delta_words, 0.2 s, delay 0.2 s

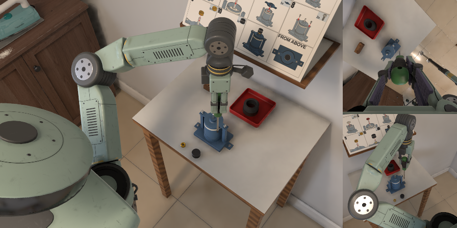R 61 779 592, 0 100 0, -4 0 -100, 31. Base. Camera 1064, -8 81 58, 100 10 0

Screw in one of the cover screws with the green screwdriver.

R left 11 up 10 away 23 ccw 52 close 31 B500500500
